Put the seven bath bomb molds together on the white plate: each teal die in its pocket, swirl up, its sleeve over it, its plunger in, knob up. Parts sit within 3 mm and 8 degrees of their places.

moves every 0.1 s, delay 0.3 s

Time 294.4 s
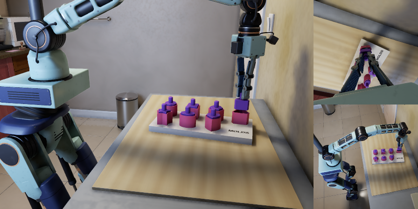C519 R571558462501600501535501406014e484475471

R500505500
R500505500
R500506500
R500508500
R500510500
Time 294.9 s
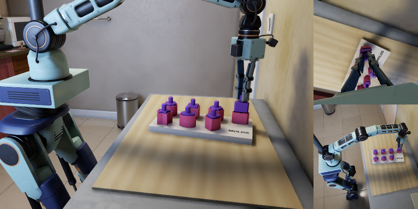C519 R571560462501600501536501407014e484475471

R500511500
R500511500
R500508500
R500505500
hold
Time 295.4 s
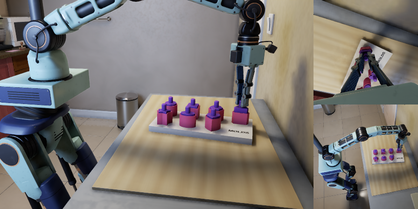C519 R571565462501600501536501407014e485477471

R500501500
hold
hold
R500501500500499500511
hold
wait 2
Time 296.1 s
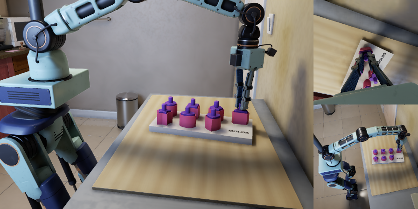C519 R571567462501600501536501407014e485478471

hold
R500500500
hold
hold
R500497500
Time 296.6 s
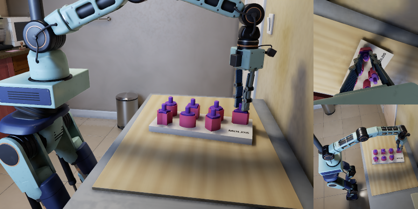C519 R571568462501600501537501407025e485478471

R500491500
R500481500
R500471500
R499462500500501500540
R495456501500501501540
R486455502500500501540
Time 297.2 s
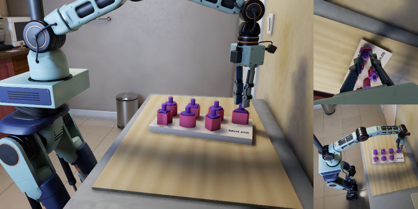C519 R571562462501600501537501407025e484475471

R475460503500500500540
R466468504500500500540
R462479505500500500540
R466489505500500501540
R475494503500500501540
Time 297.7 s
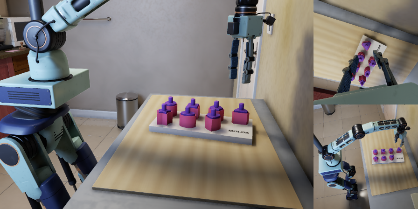C519 R563540463501600501536500407069e474458473

R485497502500500501533
R492498501
R496499501
hold
hold
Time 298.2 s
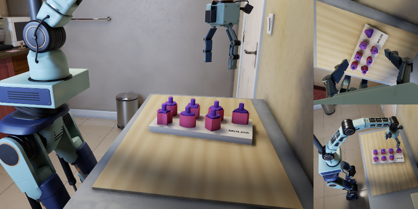C519 R549535465501600500536500407138e463447474

hold
hold
hold
hold
hold
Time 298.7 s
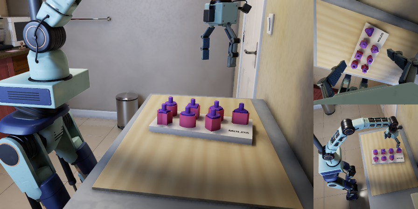C519 R549535465500600500536500407138e463447474

hold
hold
hold
hold
hold
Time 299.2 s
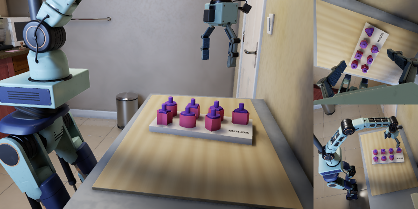C519 R549535465500600500536500407138e463447474

done
